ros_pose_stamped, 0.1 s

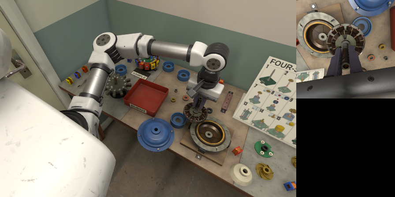R 636 -223 978, -1 0 -100, 2 100 0, 14. Base. Camera 199 -266 1499, 54 34 -77, 53 -85 -1
pose: {position: {x: 0.6358, y: -0.2228, z: 0.9783}, orientation: {x: -0.012, y: -1.000, z: 0.001, w: 0.004}}
gripper: {position: 0.0144}
base: {forward: 0.0000, left: 0.0000, turn_left: 0.000}

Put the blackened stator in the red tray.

pose: {position: {x: 0.6397, y: -0.1697, z: 0.9823}, orientation: {x: -0.011, y: -1.000, z: 0.000, w: 0.004}}
gripper: {position: 0.0003}
base: {forward: 0.0000, left: 0.0001, turn_left: 0.000}
